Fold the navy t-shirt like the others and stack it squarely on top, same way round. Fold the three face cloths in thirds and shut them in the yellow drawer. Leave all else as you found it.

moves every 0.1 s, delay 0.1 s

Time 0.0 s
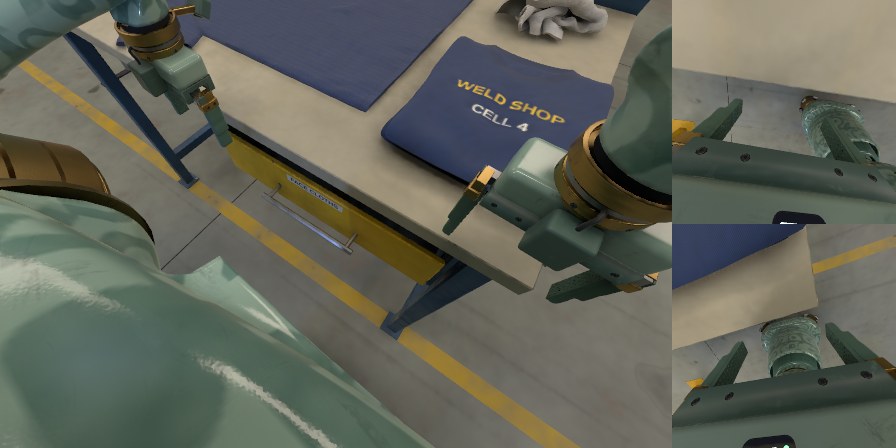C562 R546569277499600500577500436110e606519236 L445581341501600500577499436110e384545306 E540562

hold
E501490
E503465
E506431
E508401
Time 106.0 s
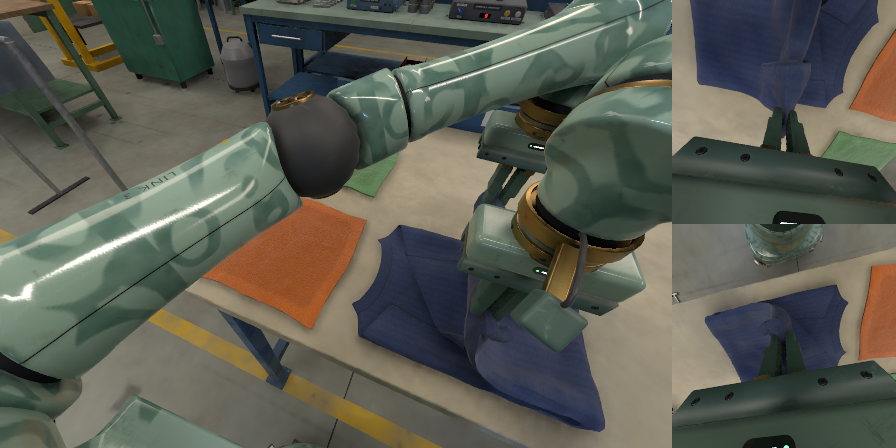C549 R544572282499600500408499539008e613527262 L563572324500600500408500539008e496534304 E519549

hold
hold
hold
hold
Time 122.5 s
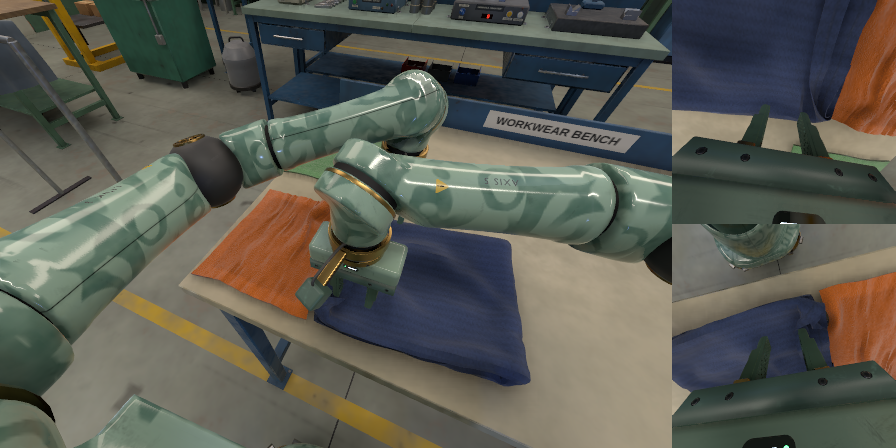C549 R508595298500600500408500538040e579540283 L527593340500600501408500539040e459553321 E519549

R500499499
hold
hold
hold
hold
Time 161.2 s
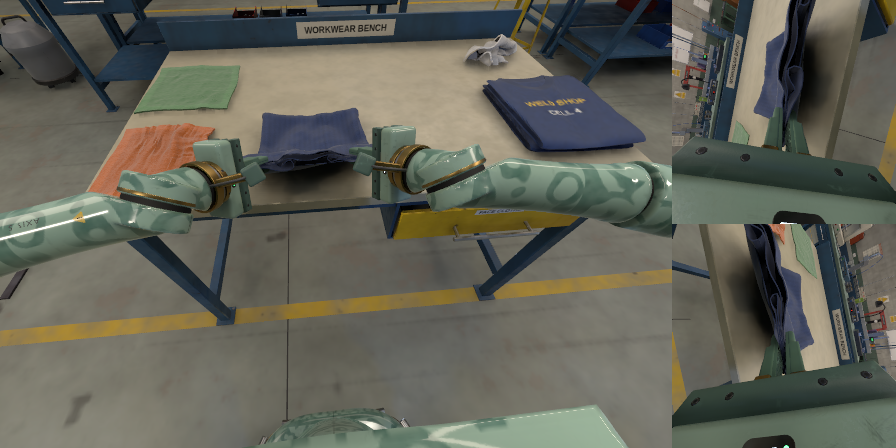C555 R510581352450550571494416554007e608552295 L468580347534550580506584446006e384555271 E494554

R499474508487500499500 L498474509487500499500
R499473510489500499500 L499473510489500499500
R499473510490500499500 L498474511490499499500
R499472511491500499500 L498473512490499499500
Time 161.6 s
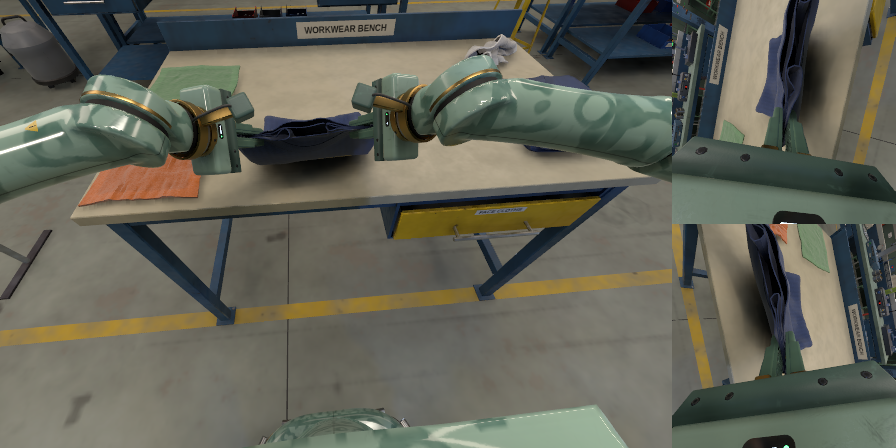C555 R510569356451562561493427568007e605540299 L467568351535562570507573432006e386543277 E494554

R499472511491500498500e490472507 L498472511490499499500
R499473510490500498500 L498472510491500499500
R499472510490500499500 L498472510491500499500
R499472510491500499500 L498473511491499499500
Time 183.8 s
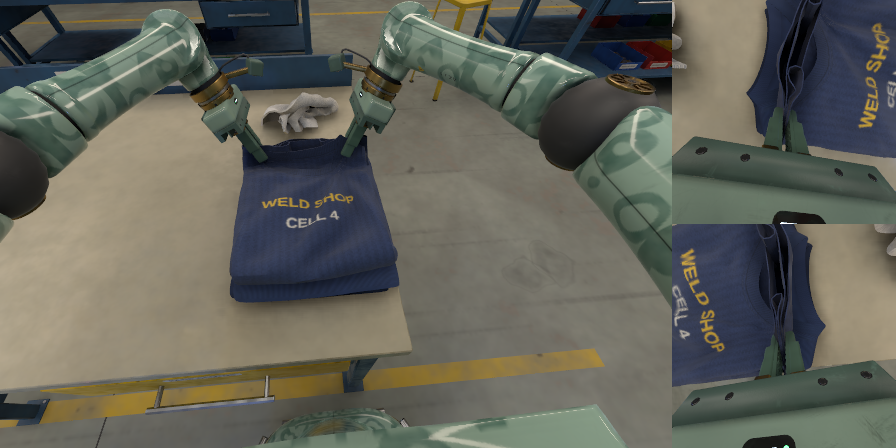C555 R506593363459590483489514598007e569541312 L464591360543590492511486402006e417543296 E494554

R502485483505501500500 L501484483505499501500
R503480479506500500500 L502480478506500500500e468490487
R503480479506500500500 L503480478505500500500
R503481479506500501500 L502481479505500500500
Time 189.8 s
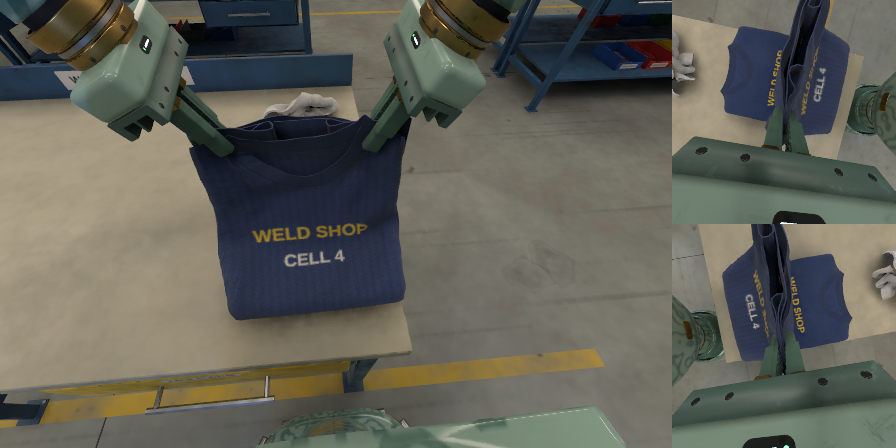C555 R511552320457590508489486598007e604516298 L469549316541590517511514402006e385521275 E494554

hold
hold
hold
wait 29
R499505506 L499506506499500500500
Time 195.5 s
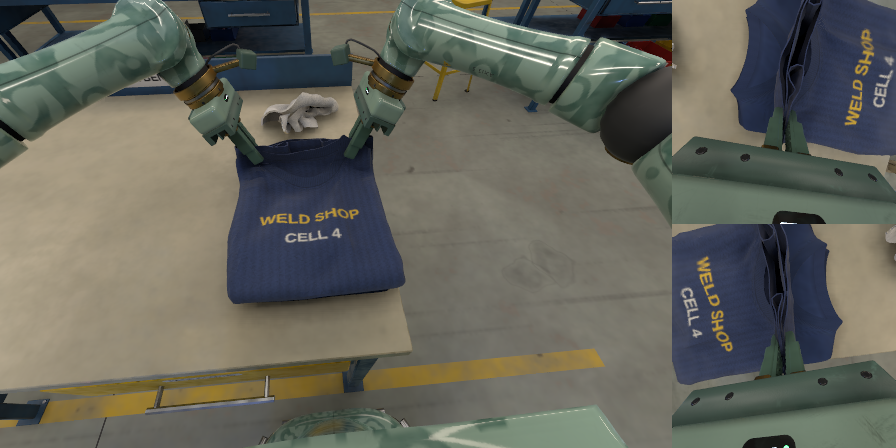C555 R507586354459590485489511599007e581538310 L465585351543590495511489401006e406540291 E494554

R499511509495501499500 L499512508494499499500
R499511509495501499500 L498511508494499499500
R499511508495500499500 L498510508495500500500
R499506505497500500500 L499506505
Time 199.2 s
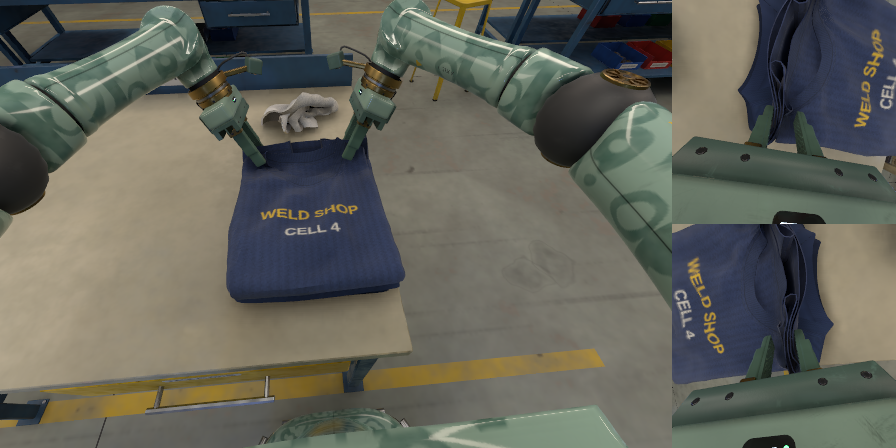C555 R507591361461589476489521597030e567540312 L464590358544589486511479403030e418542297 E494554

R499496510506500501505 L499496510506500501504
R499495512508500501500 L499496511508500501500
R499495512508500501504 L499496511508500501505
R498496511508500501500 L498496512508500501500
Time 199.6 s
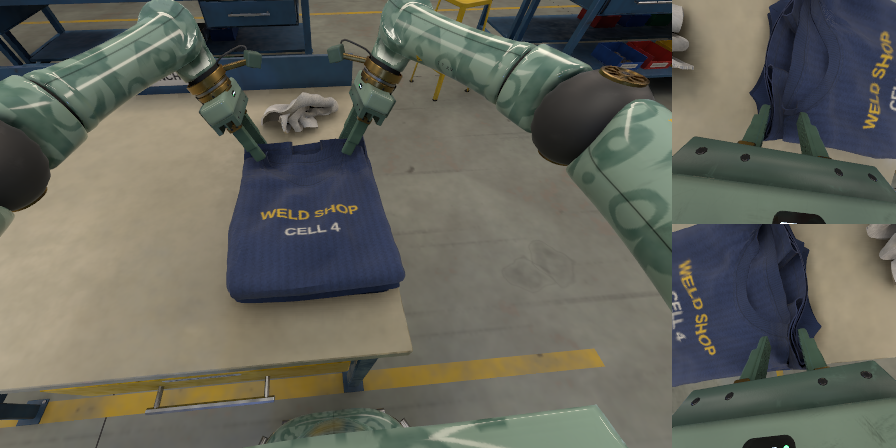C555 R506590366459590484489512599044e566539312 L464589362543590494511488401044e418541297 E494554

R498496512508500501500 L499495513508500501500
R499495513510500501500 L499495514510500501500
R498494515513500501500 L499494515513500501500
R498493516514500502500 L498494516514501501500
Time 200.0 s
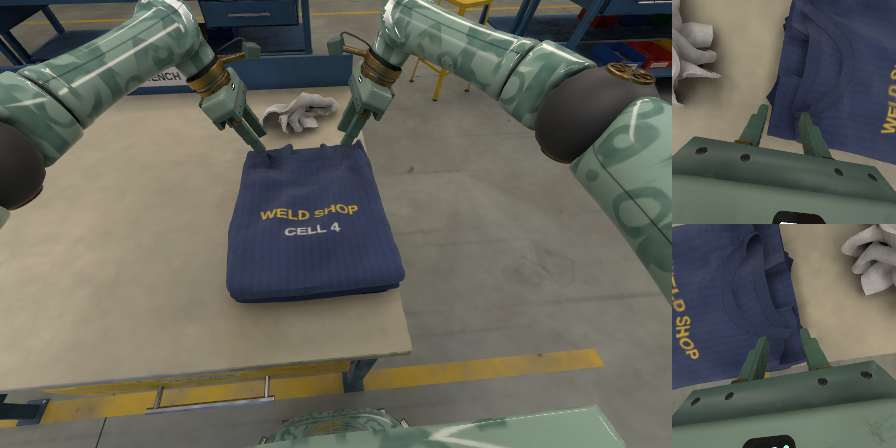C555 R506588371458591497488498599044e568539312 L463587369542591507511502401044e416540296 E494554

R498492515513500502506 L498493515513501501505
R502489509510500501500 L497487508510500501500e488493496
R505483503506501501505 L495481500506499501507
R505480499504501501500 L494478497504500501500
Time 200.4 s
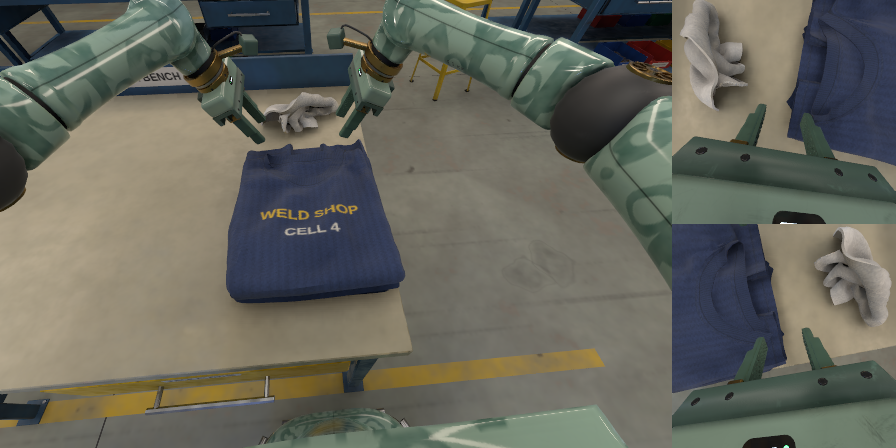C555 R506584377456589512488481598055e573537311 L462582373540589522511519402055e412538294 E494554

R506480499504500500505 L494479497504500500505
R506480500504499500500 L494479498504500500500
R505482500503500501500e510489498 L495479498504500500500
R503488500502500501500 L497487498
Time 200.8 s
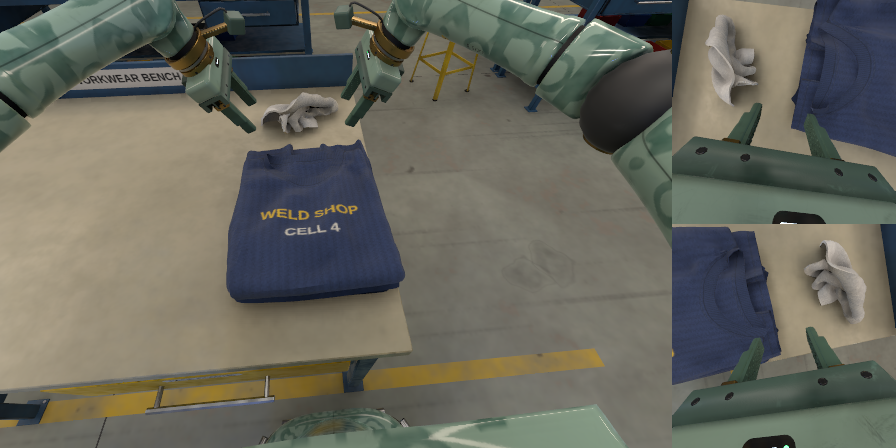C555 R508575377456588517489476596060e578533311 L459573373539588527511525404060e407535292 E494554

hold
L500499500
hold
hold
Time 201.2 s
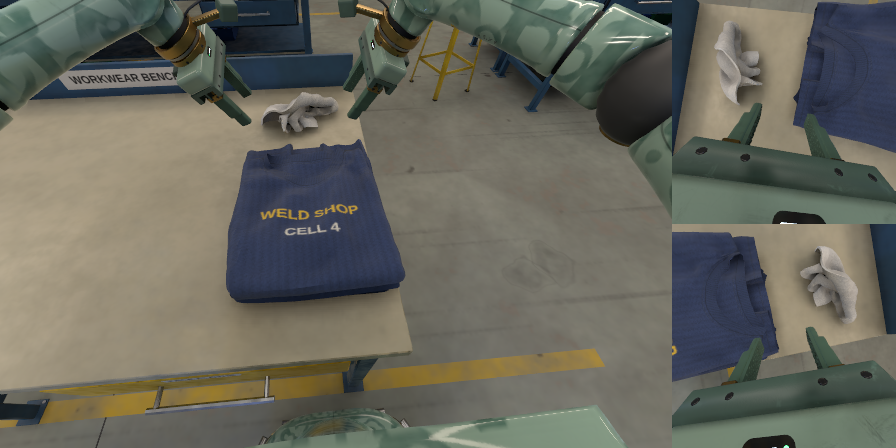C555 R509573377455588518489474596060e578532311 L459571372539587528511526404060e407534292 E494554

hold
R500499498
hold
hold
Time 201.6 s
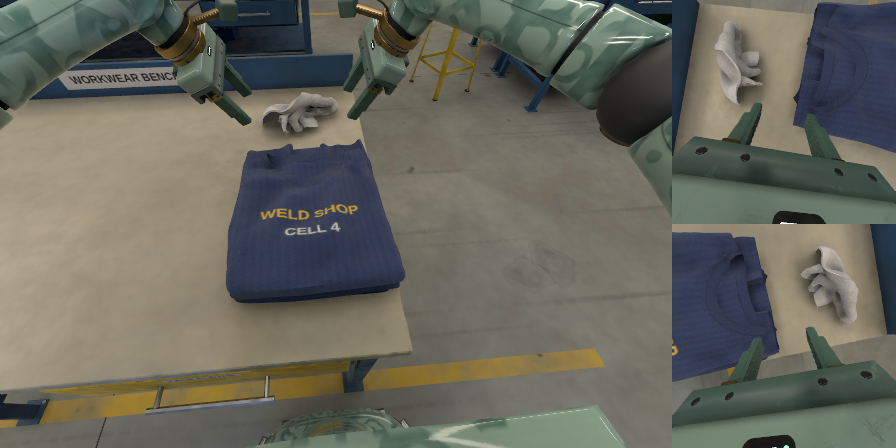C555 R509573377455588518489474596060e579532311 L459571372539587528511526404060e407534292 E494554

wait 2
L499499499 B500501499
L498499499500499500500 B499502497
L497499499 B499503495
L497499498500499500500 B499504494
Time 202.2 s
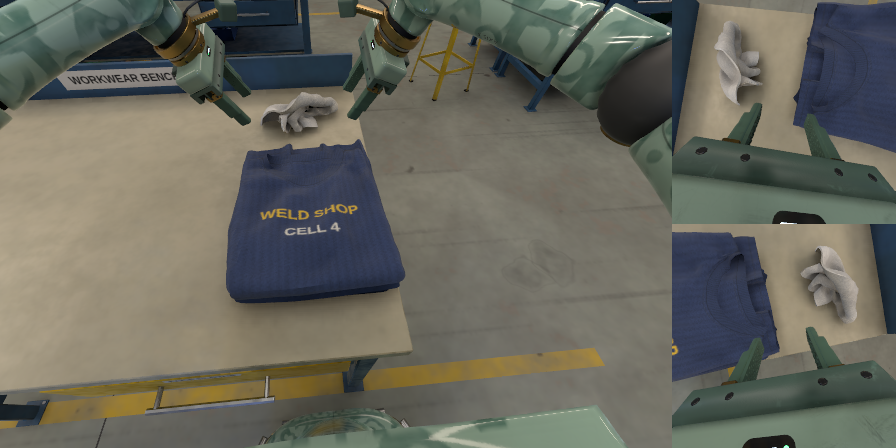C555 R509573377455588518489475596060e579532310 L458571372539587528512526404060e406534292 E494554

L496500498500498500500 B499506492
L495500499500498500500 B498507490
L494499499500498500500 B498507489
L494499498500498500500 B498508488
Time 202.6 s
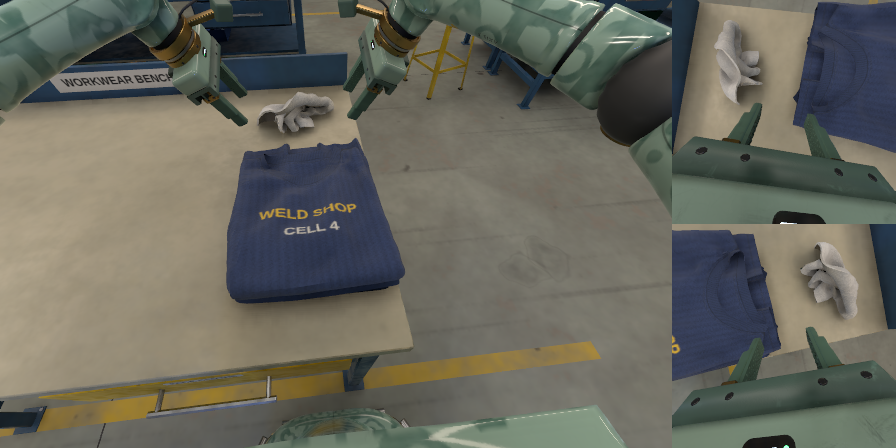C555 R509573377455588518489475596060e579532310 L456571372539587529514526404060e405534291 E494554

L494499498500497500500 B498509487
L492500498500497500500 B498510486
L491499497500497500500 B497511484
L491499497500497500500 B497512483
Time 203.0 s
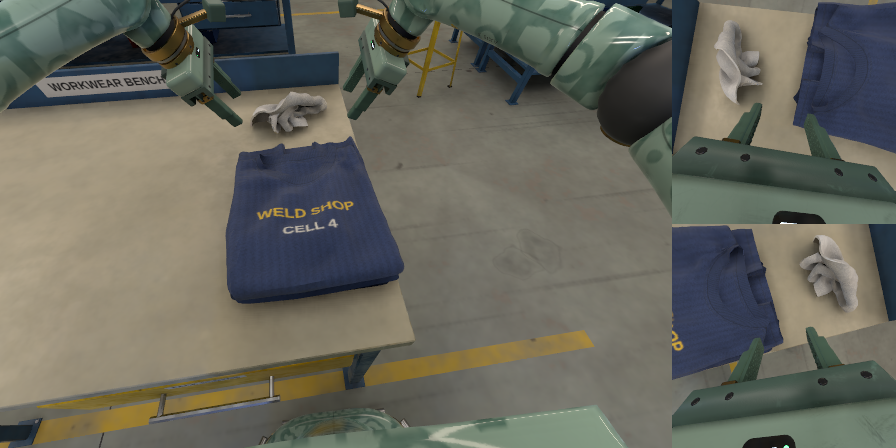C555 R509573377455588518489474596060e579532310 L453571371537587531518526405060e402534290 E494554

L491499497500496500500 B497513482
L491499497500496500500 B497514481
L490500497500496500500 B496514479
L489499497501496500500 B496514479
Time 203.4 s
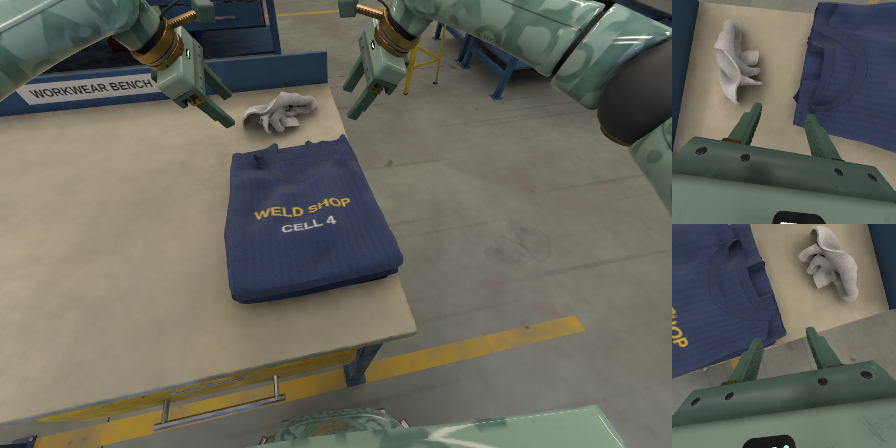C555 R509573377455588518489474596060e579532311 L450571370536588532523526406060e399534288 E494554

L489499496500496500500 B496515478
L488499496500496500500 B497516478
L489500496500495500500 B497516478
L489500495500495500500e491496493 B496516477
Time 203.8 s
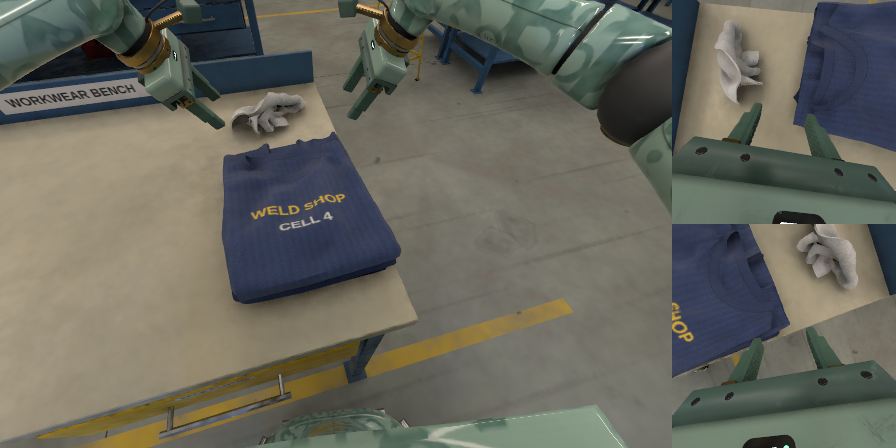C555 R509573377455588518489474596060e579532310 L444571369533587535530526408060e394534285 E494554

L489499494500495500500 B496516476
L488498494500495500500 B496516476
L488500495500496500500 B496517476
L488500495500496500500 B496517476
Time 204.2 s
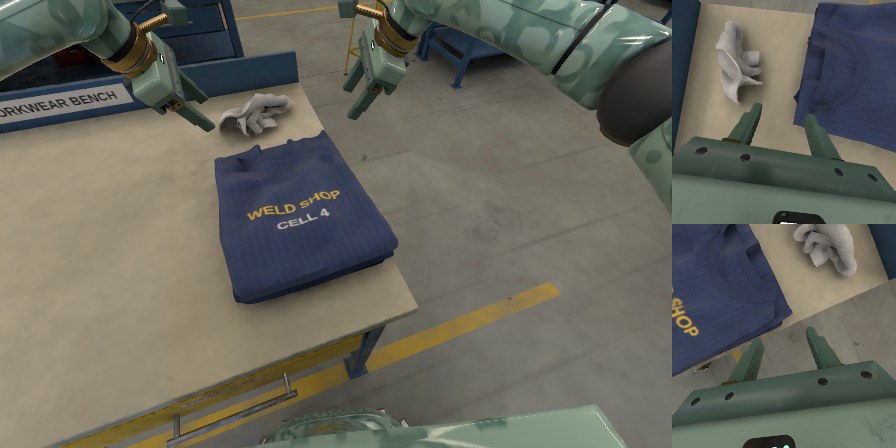C555 R509573377455588518489474596060e579532310 L439571367531587538537526411060e390533282 E494554

L489500494500495500500 B496517476
L489499494500495500500 B496516477
L490499494500496500500 B496516477
L490500494500496500500 B496516477
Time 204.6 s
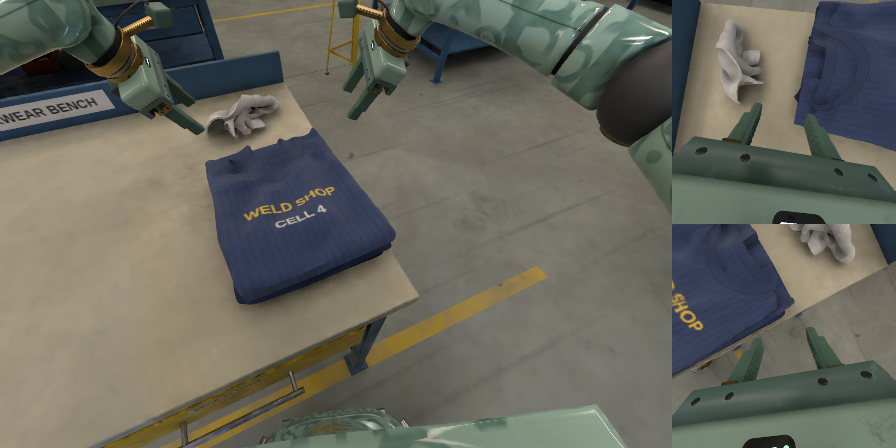C555 R509573377455588518489474596060e579532310 L434571365528587540543526413060e387533279 E494554

L490500494500495500500 B496515478
L490499494500495500500 B496515478
L491499494500496500500 B496515479
L491499494500496500500 B497514480
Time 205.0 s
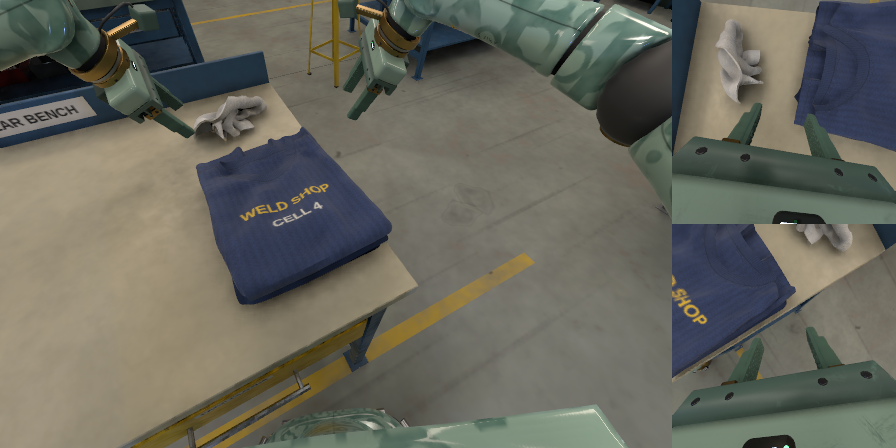C555 R509573377455588518489474596060e579532310 L430571363525587542549526417060e384533276 E494554

L492499494500496500500 B497513481
L492499494500497500500 B497512482
L493499494500497500500 B497512483
L493499495500497500500 B497511484
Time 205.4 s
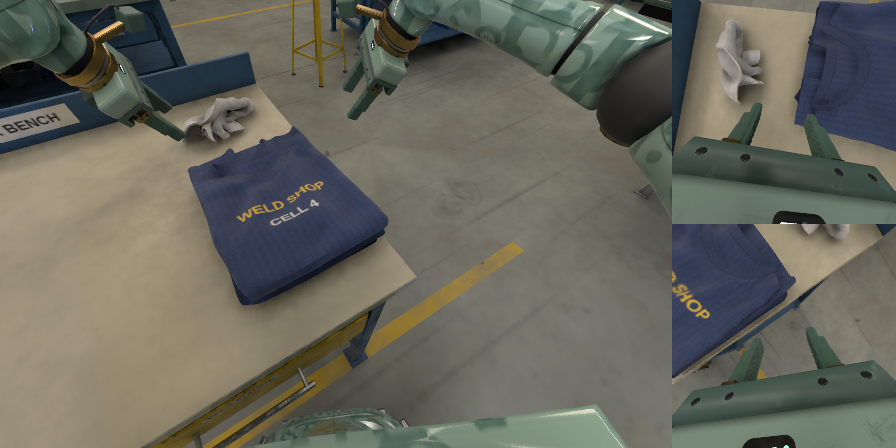C555 R509573377455588518489474596060e579532310 L426571360523587543553526419060e381533272 E494554

L494500495500497500500 B497510485
L495499495500497500500 B498510486
L495499496 B498509487
L495500496500498500500 B498507489
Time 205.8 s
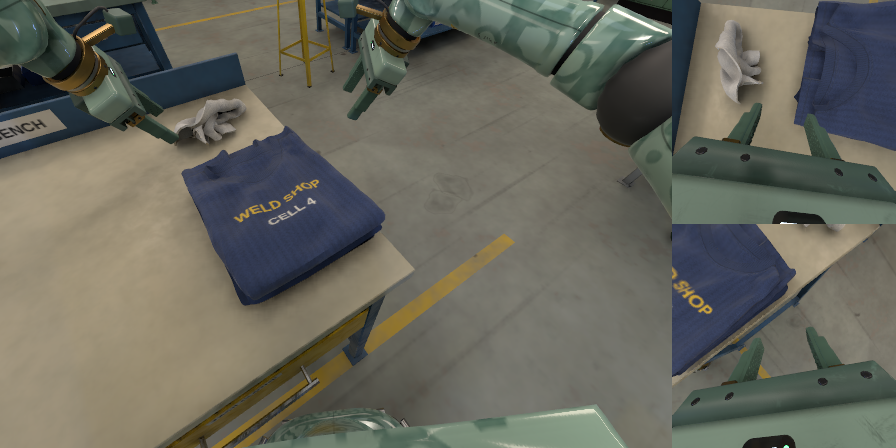C555 R509573377455588518489474596060e579532310 L423571358521587544557526422060e379533270 E494554

L497499496 B498506491
L498498497500498501500 B499506492
L497499498 B499505494
L498500498500499500500 B499503496
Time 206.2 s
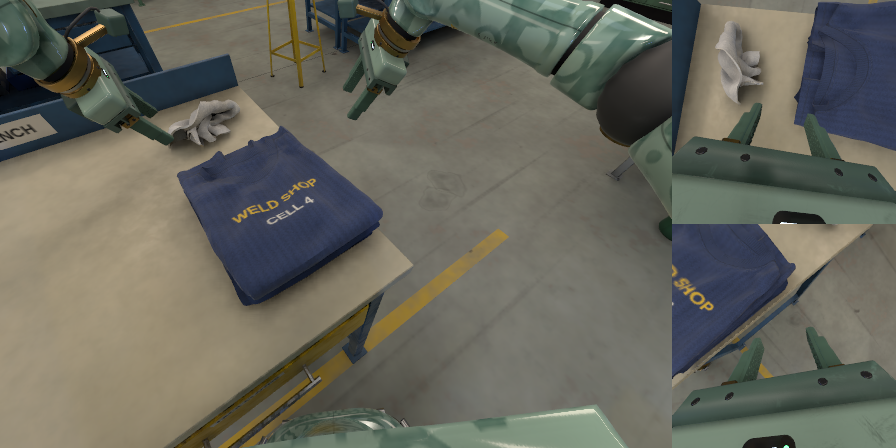C555 R509573377455588518489474596060e578532311 L422571357519587545559526423060e379532269 E494554

L499500498 B499502497
hold
hold
L500500500500501501500
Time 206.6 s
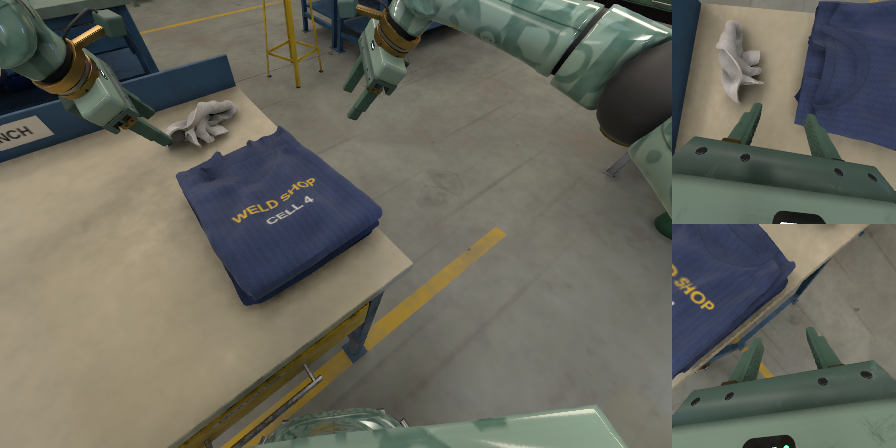C555 R509573377455588518489474596060e579532311 L421571357519587545559526424060e378533268 E494554

L498501500501505505500
L495502500501509509497
L494503500501511511500
L494503501502511511500
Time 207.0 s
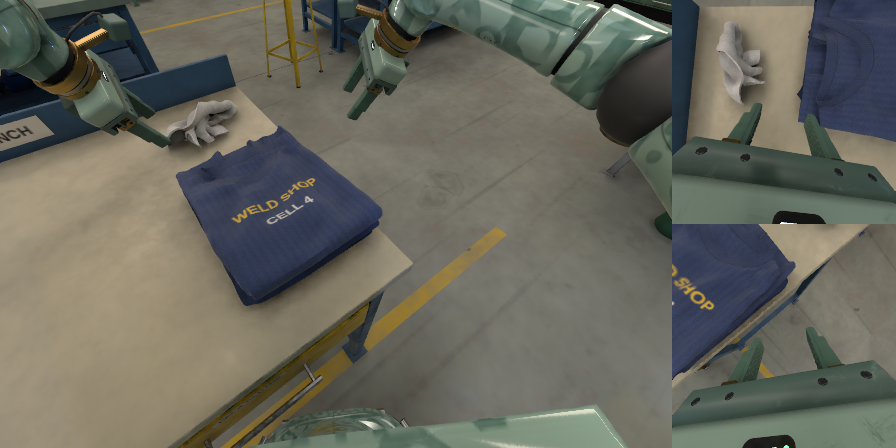C555 R509573377455588518489474596060e579532311 L420572357515589544549532419057e379533269 E494554

L494504501502511511500
L495503501502511512500
L494503502502511512500
L494503502502511511496
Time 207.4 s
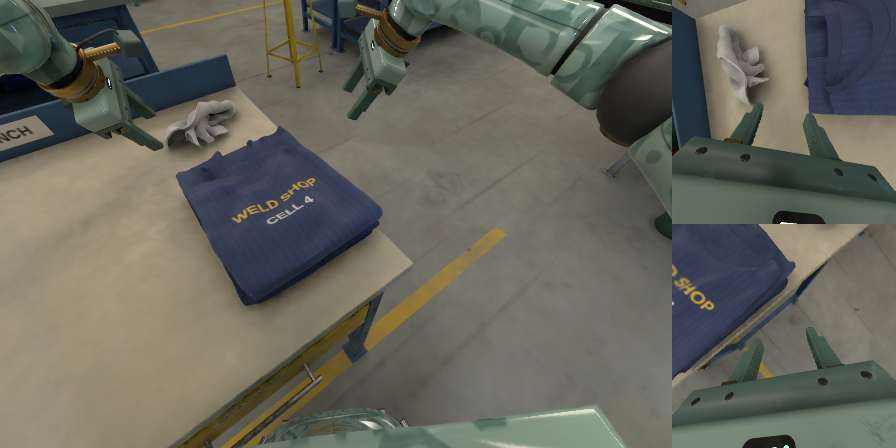C555 R509573377455588518489474596060e579532311 L418574358508589545531540414057e379533270 E494554

L494503501502511511500
L495503501502511511500
L495503501501510511500
L494503501501511511500
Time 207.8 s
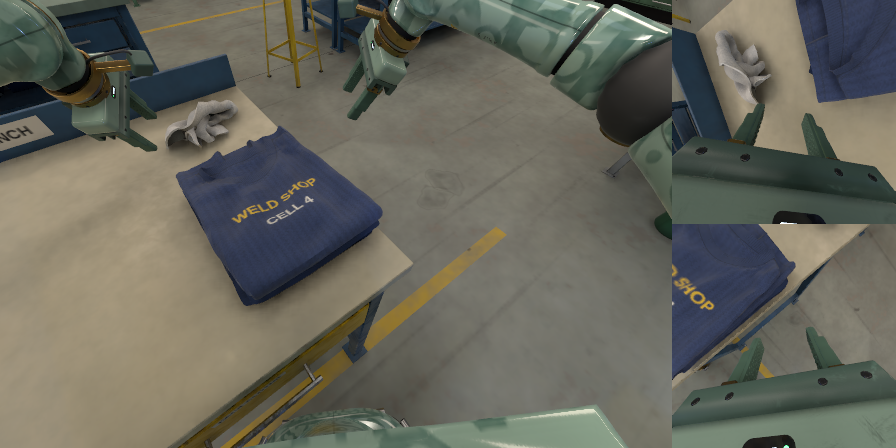C555 R509573377455588518489474596060e579532311 L415576359500588547506547412053e380534270 E494554

L494503501502511511500
L494503501502511512496
L494502502502511512500
L495502502502511511500
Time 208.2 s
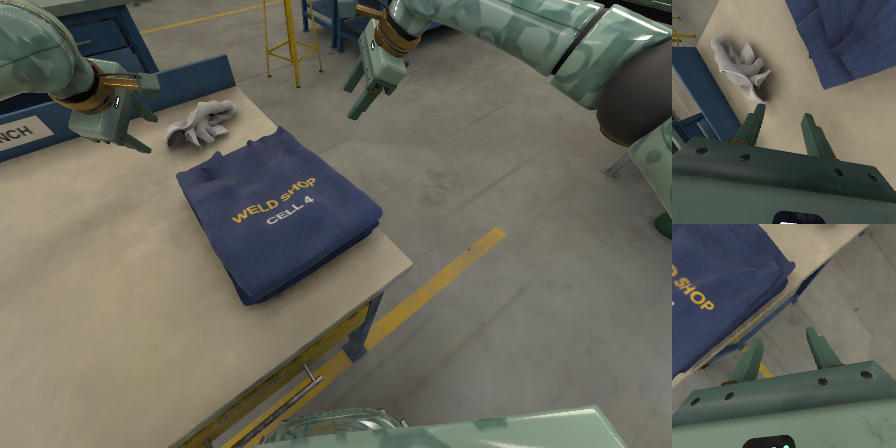C555 R509573377455588518489474596060e579532311 L412577359492586550483548414049e380535270 E494554

L495503501502511511500
L494503501502511511497
L495502502502511511500
L495502502502511511500
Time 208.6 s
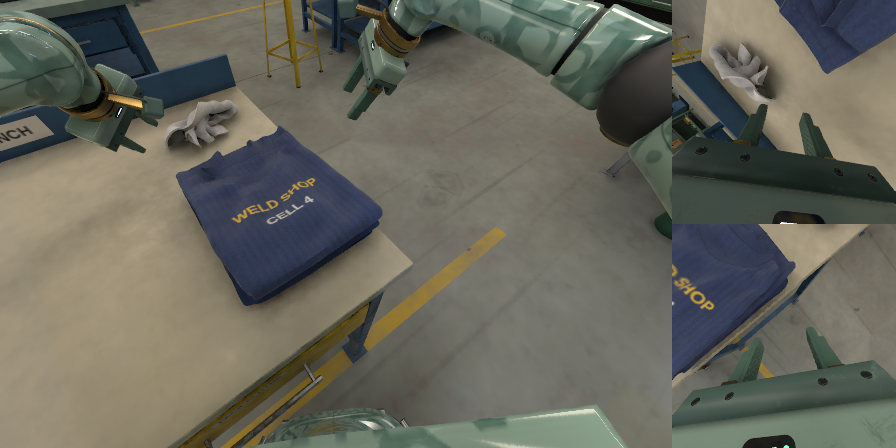C555 R509573377455588518489474596060e579532311 L409579360486583554461546420046e379536269 E494554

L495503502502510511500
L494503502502511511500
L494506505501511512500
L494510507501511512496
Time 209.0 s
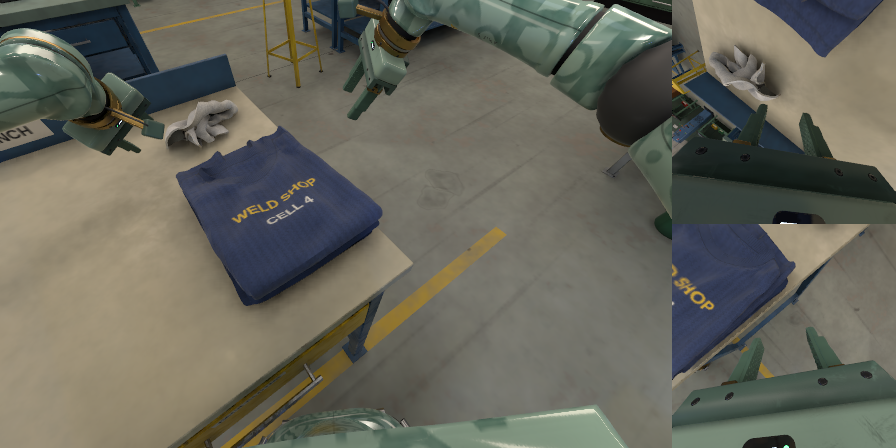C555 R509573377455588518489474596060e579532311 L407580362482579558444540428046e378537268 E494554

L495511509502511511500
L494511509502511511500
L494511509502510512500
L495511509502511512497
